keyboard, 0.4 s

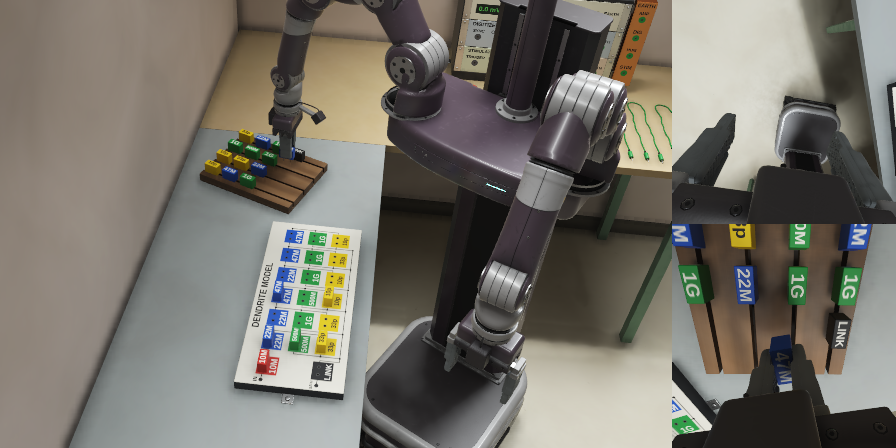R -74 1171 1560, 0 100 0, 28 0 96, 18. L 280 1018 749, 0 100 0, -80 0 60, 94. Base. Camera 1270, 3 67 74, 100 -4 0

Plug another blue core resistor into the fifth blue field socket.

R> d2 r9 s52 q17 x18 L> f1
